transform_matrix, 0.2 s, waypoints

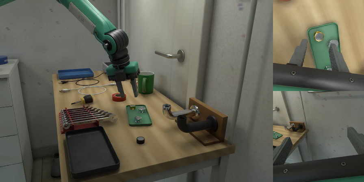R 613 -75 321, 40 91 -7, 92 -39 8, 110. L 365 677 68, 15 22 -96, 97 15 19, 44. Camera 718 -47 354, -38 87 -32, 91 41 1
right matrix: -0.046 0.916 0.398 0.613 0.099 -0.392 0.915 -0.075 0.994 0.082 -0.072 0.321; gripper: 0.110
left matrix: -0.189 0.970 0.150 0.365 0.964 0.155 0.216 0.677 0.187 0.185 -0.965 0.068; gripper: 0.044

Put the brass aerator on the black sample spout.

right matrix: -0.047 0.916 0.398 0.613 0.098 -0.392 0.915 -0.075 0.994 0.082 -0.071 0.321
left matrix: -0.190 0.970 0.149 0.366 0.964 0.155 0.217 0.677 0.188 0.185 -0.965 0.069; gripper: 0.036
